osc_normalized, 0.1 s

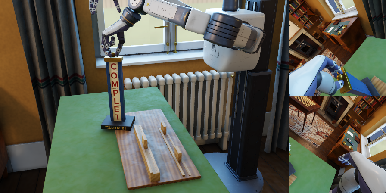R 623 -44 470, 0 0 -100, 100 0 0, 96, tips 15 -12 123, 21 106 124, 4 106 125, -13 107 122, -28 104 102. L 626 168 330, 7 -1 -100, -94 32 -7, 10, tips 15 -33 124, 24 -60 126, 6 -57 125, -10 -43 56, -22 -42 51. Camera 730 1266 607, -18 -90 -39, -98 21 -3

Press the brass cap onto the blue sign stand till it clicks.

[0.000, 0.000, 0.000, 0.000, 0.000, 0.000, -1.00, 0.000, 0.000, 0.000, 0.000, 0.000, 0.000, 0.000, 0.000, 0.000, 0.000, 0.000, 0.000, 0.000, 0.000, 0.000, 0.004, 0.001, -0.035, 0.000, 0.000, 0.000, 1.00, 0.000, 0.000, 0.000, 0.001, -0.007, 0.006, 0.000, -0.008, 0.006, 0.000, 0.000, 0.000, 0.000, 0.000, 0.000]
